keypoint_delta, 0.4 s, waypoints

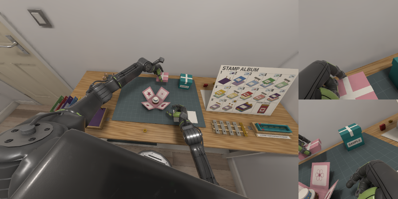R 139 553 311, -59 56 58, 70 1 71, 27, tips 15 18 124, 15 75 125, 6 44 74, -10 40 66, -21 39 60. L 99 523 581, 51 85 -11, -18 -2 -98, 57, tips 15 2 125, 15 -95 126, 7 -44 66, -9 -40 59, -21 -40 53. Base. Head 19 55. Camera 614, 0 82 57, 100 0 0

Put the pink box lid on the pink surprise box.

R500500500497500497503500503t500500500i500500500m500500500r500500500l500500500 L456462482497481472524484432t500493501i500507501m500500498r499499498l500499498 B500500500
